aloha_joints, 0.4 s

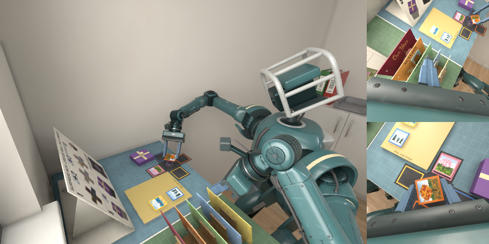R joints 106 65 -108 108 -65 52 -33, 479 -204 61, 23 55 -80, 92 -38 0, 55. L joints 75 59 -28 120 -81 101 14, 407 226 245, 42 -41 -81, -70 -71 -1, 0. Torso joints 246. Base. Camera 576 591 624, -18 -89 -42, -98 18 3
[1.309, 1.025, -0.490, 2.087, -1.421, 1.766, 0.249, 0.00, 1.853, 1.136, -1.890, 1.885, -1.142, 0.910, -0.582, 0.50, 0.246, 0.000, 0.000, 0.000]

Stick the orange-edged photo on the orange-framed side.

[1.309, 1.025, -0.491, 2.087, -1.421, 1.767, 0.249, 0.00, 1.789, 1.138, -1.826, 1.699, -0.881, 1.279, -1.277, 0.47, 0.246, 0.000, 0.000, 0.000]
